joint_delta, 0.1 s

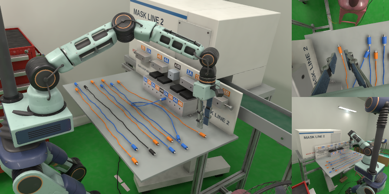R joints 2 62 -56 66 47 71 29, 583 -327 73, 2 -8 -100, -99 -13 -1, 30. Torso joints 294. Base. Camera -151 -991 696, 48 73 -48, 85 -53 5

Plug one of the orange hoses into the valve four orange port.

R499501501503500496497500
